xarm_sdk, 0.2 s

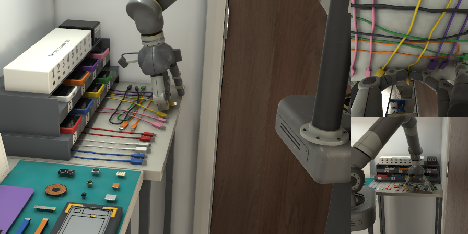R 433 380 857, -1 -21 -98, 96 -28 5, 2, tips 0 -15 159, 30 114 165, 0 10 158, -30 95 176. Base. Camera -944 607 1415, 90 -17 -39, -16 -99 4
arm.set_servo_cartesian([433.1, 379.6, 857.2, 176.9, 11.9, 73.2])
arm.set_gripper_position(12)
arm.move_thumb(0.0, -15.3, 158.9)
arm.move_index(30.3, 114.0, 165.5)
arm.move_middle(0.0, 10.2, 158.2)
arm.move_ring(-30.3, 95.4, 175.9)
base.move(0.0, 0.0, 0.0)

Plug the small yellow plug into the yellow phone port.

arm.set_servo_cartesian([432.2, 379.2, 855.7, 178.2, 12.2, 73.3])
arm.set_gripper_position(17)
arm.move_thumb(0.0, -16.8, 158.9)
arm.move_index(30.3, 114.2, 165.4)
arm.move_middle(0.0, 11.7, 158.3)
arm.move_ring(-30.3, 95.4, 175.8)
